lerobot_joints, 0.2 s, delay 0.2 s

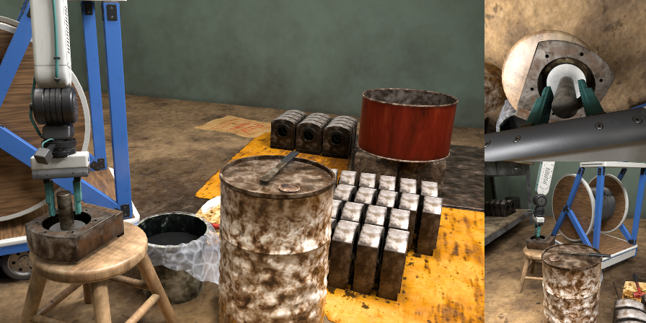R joints 102 87 78 1 7 -1, 111 -631 373, -3 -13 -99, -98 20 0, 42. Camera 68 -1653 807, 39 86 -32, 91 -41 2
{"j1.pos": 101.7, "j2.pos": 87.3, "j3.pos": 77.6, "j4.pos": 1.0, "j5.pos": 7.3, "j6.pos": -0.9, "grip.pos": 38}

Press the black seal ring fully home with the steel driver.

{"j1.pos": 101.7, "j2.pos": 91.4, "j3.pos": 69.8, "j4.pos": 0.3, "j5.pos": 17.9, "j6.pos": -0.2, "grip.pos": 38}
